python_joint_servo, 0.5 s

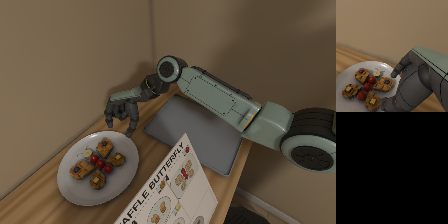R joints -21 16 83 32 -65 -5, 581 347 144, -24 42 -87, 87 50 1, 35, tips 19 19 149, 20 93 150, 7 53 89, -13 49 79. Torso joints 839. Base. Camera 217 390 593, 57 -36 -74, -52 -85 2
arm.servo_j([-0.362, 0.274, 1.442, 0.562, -1.126, -0.082])
arm.gripper.move(0.035)
arm.move_thumb(0.019, 0.019, 0.149)
arm.move_index(0.020, 0.093, 0.150)
arm.move_middle(0.007, 0.053, 0.089)
arm.move_ring(-0.013, 0.049, 0.079)
torso.move(0.839)
base.move(0.000, 0.000, 0.000)

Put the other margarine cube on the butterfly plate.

arm.servo_j([-0.299, 0.303, 1.370, 0.595, -1.121, -0.145])
arm.move_index(0.019, 0.094, 0.150)
arm.move_middle(0.008, 0.052, 0.089)
